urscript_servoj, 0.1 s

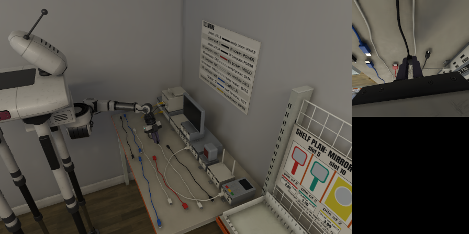R joints -82 78 96 113 -95 -71 46, 673 91 856, 11 -41 -91, 97 26 0, 12. Torso joints 667. Base. Camera 290 -1094 1850, 34 77 -55, 92 -40 0
servoj([-1.4287, 1.3639, 1.6720, 1.9734, -1.6501, -1.2446, 0.8095])
rq_move(228)
set_torso([0.667])
set_base([0.000, 0.000, 0.0000])

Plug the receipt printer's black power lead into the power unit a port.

servoj([-1.4678, 1.3824, 1.6514, 1.9499, -1.6388, -1.2197, 0.6976])
rq_move(255)
set_base([0.000, 0.000, -0.0003])
